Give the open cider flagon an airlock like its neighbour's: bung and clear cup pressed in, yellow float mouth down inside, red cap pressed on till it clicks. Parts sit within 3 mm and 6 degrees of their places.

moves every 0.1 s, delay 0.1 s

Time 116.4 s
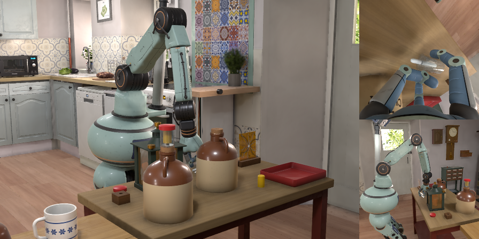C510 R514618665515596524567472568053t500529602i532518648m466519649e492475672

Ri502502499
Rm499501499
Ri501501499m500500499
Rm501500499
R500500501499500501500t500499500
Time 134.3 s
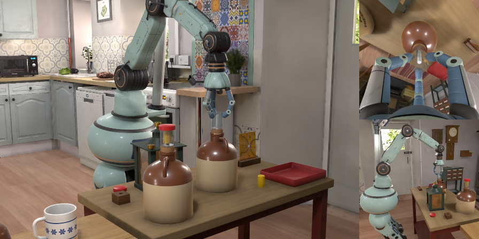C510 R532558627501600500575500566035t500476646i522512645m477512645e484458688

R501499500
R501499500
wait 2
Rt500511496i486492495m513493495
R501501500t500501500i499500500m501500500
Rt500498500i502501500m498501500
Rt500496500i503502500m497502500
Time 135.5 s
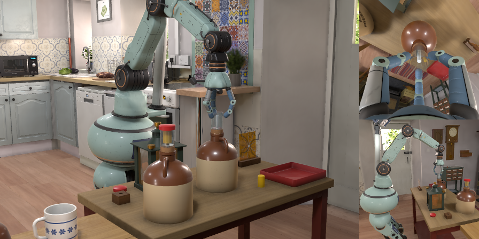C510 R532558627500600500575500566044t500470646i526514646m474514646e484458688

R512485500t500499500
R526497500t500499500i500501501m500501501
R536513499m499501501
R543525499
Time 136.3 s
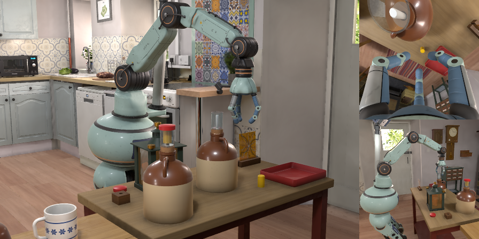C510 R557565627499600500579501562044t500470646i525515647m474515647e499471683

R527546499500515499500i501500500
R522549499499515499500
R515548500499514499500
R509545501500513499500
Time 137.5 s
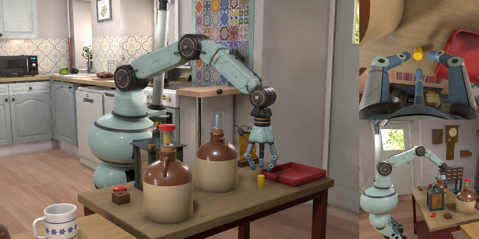C510 R572606626500600500596500529044t500470646i526515647m474515647e515500675

hold
R501507498t500505500i495497500m505497500
R501513496
R500515497t500505500i495497500m505497500
R500513499t500505500i495497500m505497500
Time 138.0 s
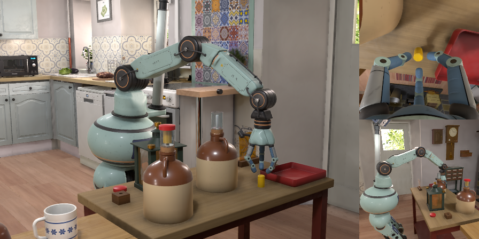C510 R572610625500600500596500529035t500475646i522513647m478513647e516503674

R500509500t500504500i495497500m505497500
R501505499t500505500i495497500m505497500
R500503499t500505500i495497499m505497499
R500501500t500505500i495497499m505497499
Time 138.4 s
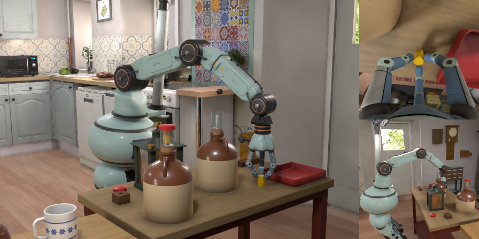C510 R572613625500600500596500529024t500480646i518510647m483510647e516505674

Rt500501500i497499499m503498499
Rt500504498i494497497m506496497
hold
hold
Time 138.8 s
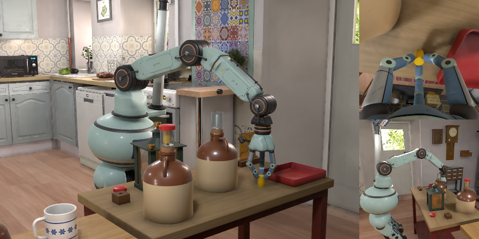C510 R572614625500600500596500529021t500481647i516509647m484509647e516505674

hold
R500495500
R500489500
R500481500
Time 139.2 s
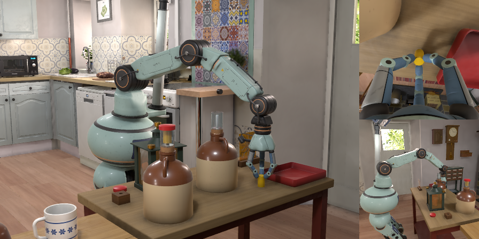C510 R572613625500600500596500529020t500481647i516509646m485509647e516505674

R500473500
R499465500
R499459500
R498453500
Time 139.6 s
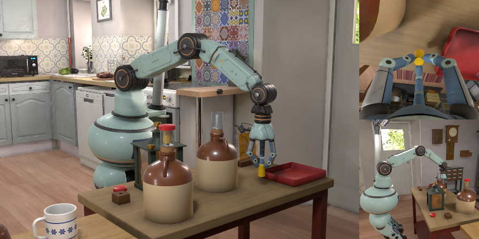C510 R572602625500600500596500529020t500481647i516509646m485509647e514498675

R496450500
R493451500
R491452500
R487452499501501500500
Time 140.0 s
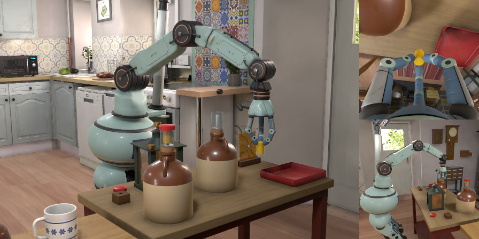C510 R570580625500600499596500529020t500481647i516509646m485509647e509486679

R483452499
R478454499
R474458500
R469461500
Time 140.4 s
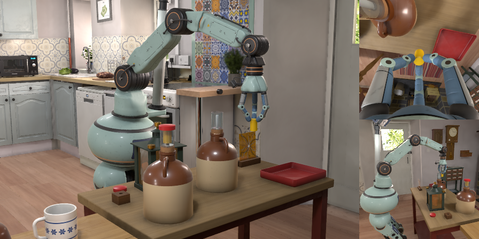C510 R563559625500600500596500528020t500481647i516509646m485509647e501474682

R464465499
R462472499
R463479499
R467487499t500504498i496496498m506497498
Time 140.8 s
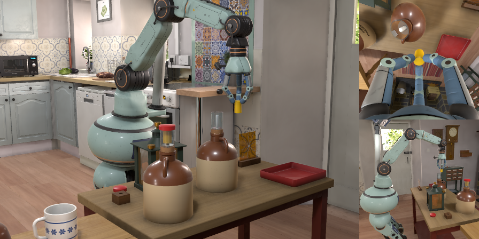C510 R548544625501600500596499528020t500481647i516509646m485509647e490462687

R473493500
R480497500
R487499500
R494500499i495498498m505497497
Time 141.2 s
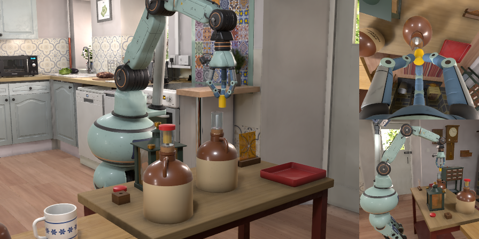C510 R535540625500600500596500528020t500481646i516508647m485509647e482455691

hold
hold
hold
hold
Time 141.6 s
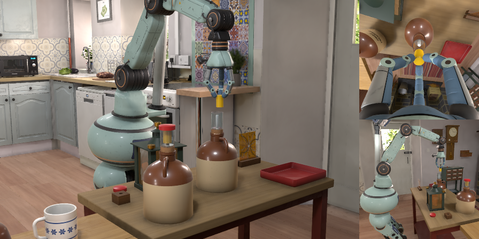C510 R534540625500600500596500528020t500481646i516508647m485509646e482455691

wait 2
R497509504
R494518506
R496522505
R498523502
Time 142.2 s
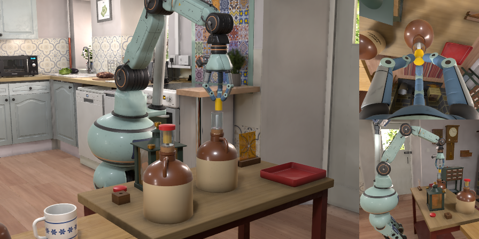C510 R533544626500600500596500528020t500481646i516508647m485509646e482455691

R500520501i494498498m504496498
R500513500
R500506500
hold
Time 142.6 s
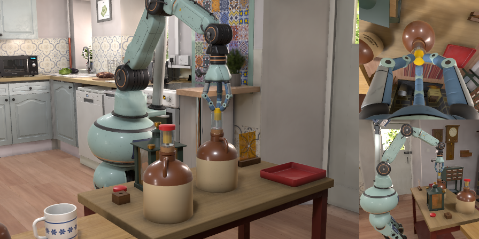C510 R533552627500600500596500528020t500481646i516509647m485509646e483456690

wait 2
Rt500502499i498499499m502499499
Rt500501500i500499500m501500500
Rt500498500i502501500m498501500
Rt500496500i504502500m496502500
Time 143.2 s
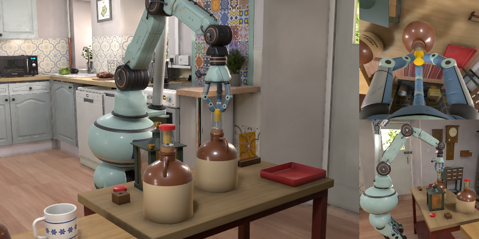C510 R533553627500600500596500528022t500481647i516509647m484509647e483456690

Rt500495500i504503500m496502500
Rt500497500m496502500
hold
Rm499501500
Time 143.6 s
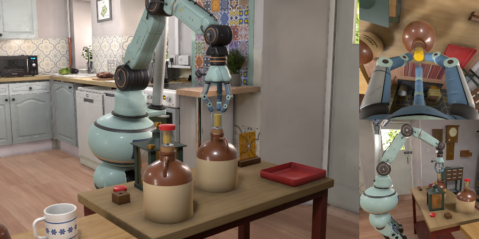C510 R533553627500600500596500528031t500476647i520512647m480511647e483456690

hold
hold
R500490500t500488500i510506500m490506500
R498479500t500480500i517510500m483510500
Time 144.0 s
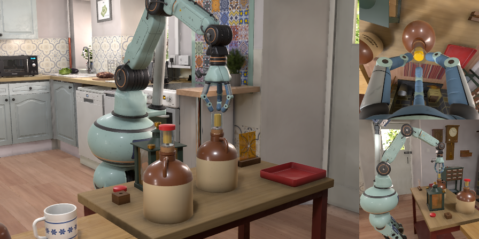C510 R533552627500600500596500528033t500475647i521512647m479512647e483456690

R492472500500499500500
R483470498
R468477496
R455488495500499500500
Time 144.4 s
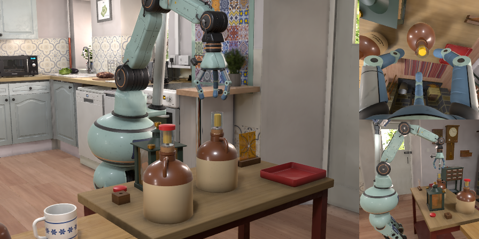C510 R527540626500600500596500529070t500456647i537522647m463521647e479453693

R450498495
R448506495500499500500
R450511495500498501500
R449514495500498501500
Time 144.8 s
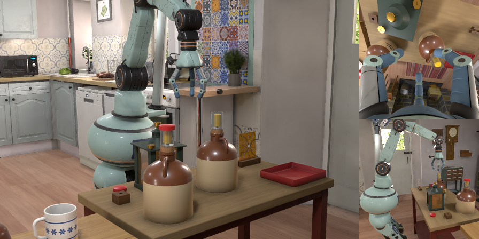C510 R505540624501600500595499531072t500456647i538522647m462522647e470448697

R451515495
R451516495500499501500
R451517495500498501500
R451518495500498501500
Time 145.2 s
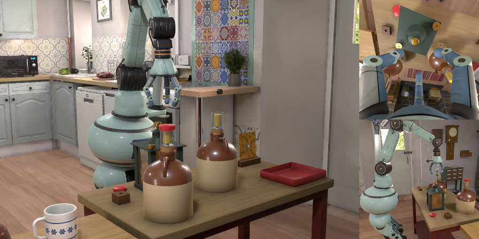C510 R483547622501600500594499533072t500456647i538522647m462522647e464446698

R452519495500498501500
R453521495500498500500
R455525495
R458531496499498501500
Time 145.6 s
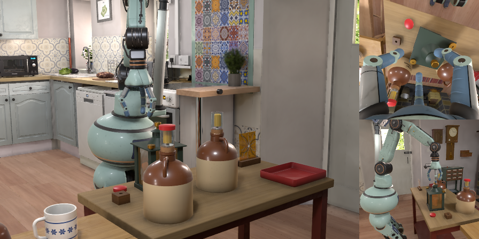C510 R459558620501600501593499536072t500456647i538522647m462522647e457448692

R465537496
R471541497500499501500
R478545498500498501500
R484549498
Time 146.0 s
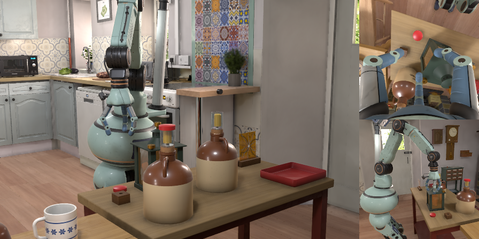C510 R447573619500600501592499538072t500456647i538522647m462522647e454452684

R491550499499499500500
R496551500499499500500
R499549500
R500546500500499500500
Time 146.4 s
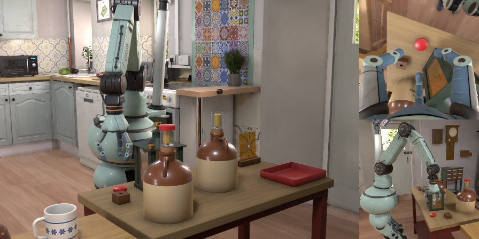C510 R443596618500600500592500540072t500456647i538522647m462522647e452461671

R500537500
R500529500
R500522501
R500514500
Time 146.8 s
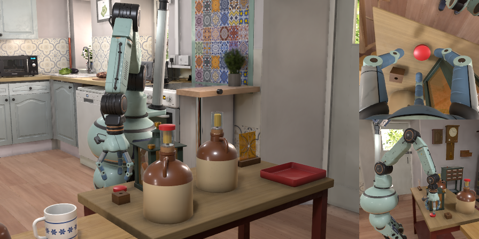C510 R443611618500600501591499541072t500456647i538522647m462522647e451472660

R500506500
hold
hold
hold
hold
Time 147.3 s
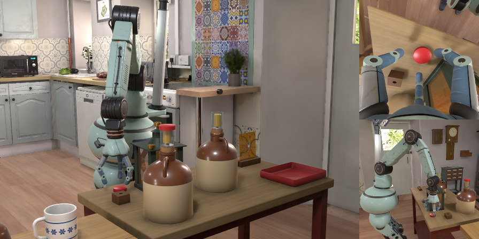C510 R443614618500600500591500541072t500456647i538522647m462522647e451475658

R502507501t500505500i495497500m505497500
R503513502
R504515502t500505500
R504513502t500505500i495497500m505497500
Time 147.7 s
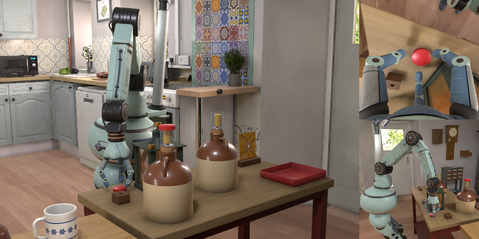C510 R444618619500600500591500541063t500460647i534520647m466520647e451476657

R503509502t500505500i495497500m505497500
R502506501t500505500i495497500m505497500
Rt500505500i495497500m505497500
Rt500505500i495497500m505497500
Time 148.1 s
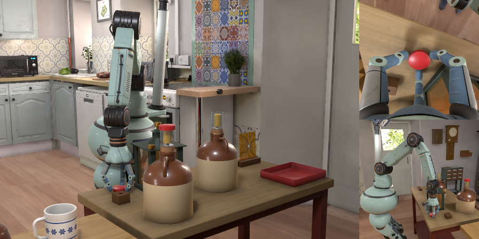C510 R445621620500600500591499541051t500466647i529517647m471516647e452479655

Rt500505500i494497500m505497500
Rt500502499i496497498m504498498
Rt500507498i489494496m510494496
Rt500512496i484491493m516491493
Rt500514495i482490492m517491493
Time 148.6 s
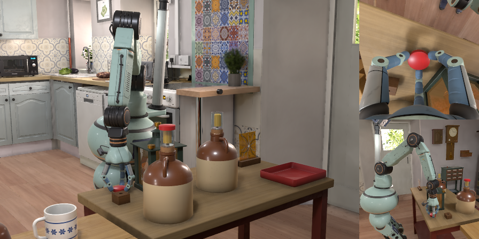C510 R445621619500600500591500541045t500469647i526515647m474515647e452480655

hold
Rm517491493
hold
R500499500
R499495499
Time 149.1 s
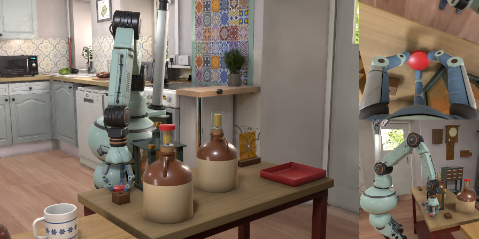C510 R445621619500600500591500541043t500470646i526515647m474514646e452480655

R498489499
R496480498
R495472496
R495463495
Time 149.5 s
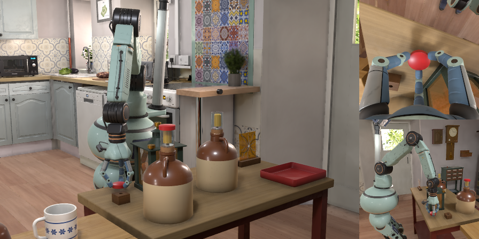C510 R444616619500600500591500541043t500470646i526515647m474514646e452476657

R496456495
R498451496
R500447496
R501448496
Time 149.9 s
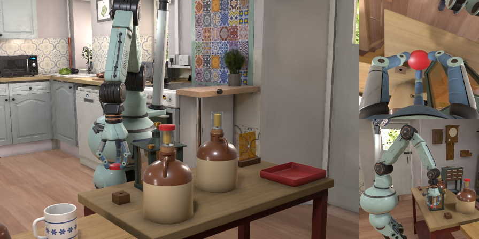C510 R442597617501600500591500541043t500470646i526515647m474514646e451464667

R502447496
R504447496
R506449497
R513450498
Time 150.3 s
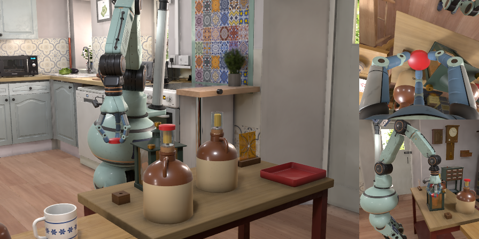C510 R443574615500600500591500541043t500470646i526515647m474514646e452454680

R522454499
R532460500i482492493m518492493
R539466502
R544474504
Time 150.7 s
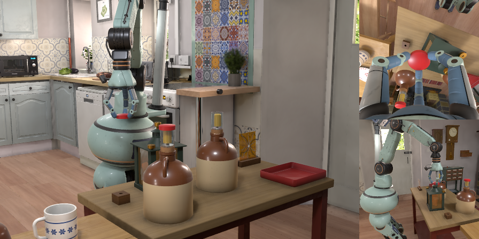C510 R453553615500600500591500541043t500470646i525515647m474515646e456448691

R548480505500500500500
R551487506
R551492506
R552495506
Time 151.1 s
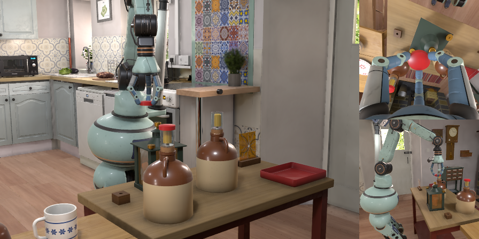C510 R473544617499600500591501541043t500471646i525515647m474515646e461447696

R552497507
R553498507
R553499507
R552499507
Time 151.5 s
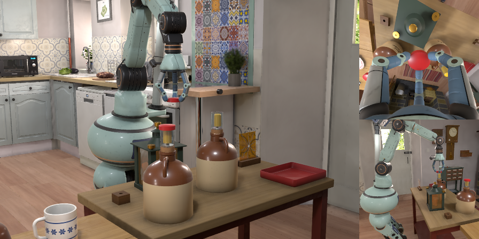C510 R497542620500600500591501541043t500471646i525515647m474515646e467448695

R551499506
R550499507
R546499506
R538499505
